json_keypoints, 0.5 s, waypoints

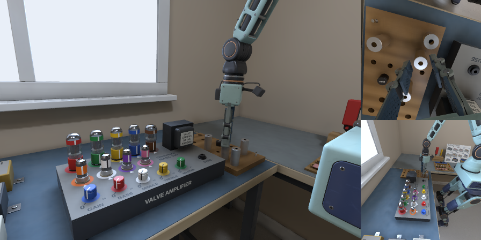R 420 -110 92, 0 1 -100, -52 85 0, 39. Base. Camera 51 382 297, 76 -60 -24, -61 -79 5
{"arm": {"points": [420.1, -110.6, 212.2, 435.9, -135.2, 92.1, 405.0, -84.7, 92.3]}, "base": [0.0, 0.0, 0.000]}

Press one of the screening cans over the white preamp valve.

{"arm": {"points": [421.4, -110.7, 186.7, 430.6, -124.6, 66.6, 412.7, -95.4, 66.7]}, "base": [0.1, -0.1, 0.000]}
